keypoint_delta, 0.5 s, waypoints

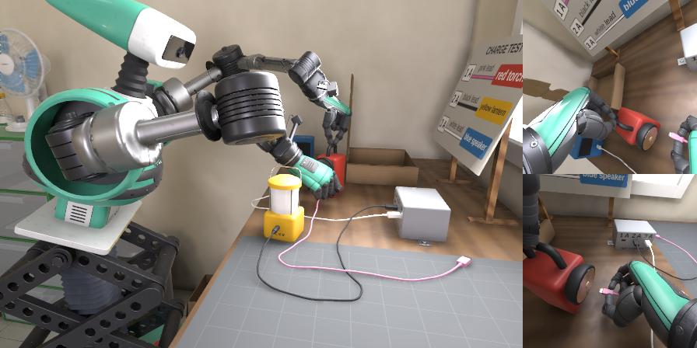R 163 325 871, 27 87 42, 82 3 -57, 2, tips 17 34 106, 18 57 108, 6 45 63, -10 43 56, -22 42 50. L 196 196 954, -5 98 20, -92 4 -39, 0, tips 13 -40 123, 17 -53 124, 7 -44 70, -10 -41 62, -21 -40 56. Base. Camera 351, 0 29 96, 100 1 0

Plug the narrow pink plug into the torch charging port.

R499499499504501498496500503t500504498i501496498m500500501r500499501l501500500 L500502500500499500500499500t502493498i500506498m500499494r500498495l499498496 B500500500
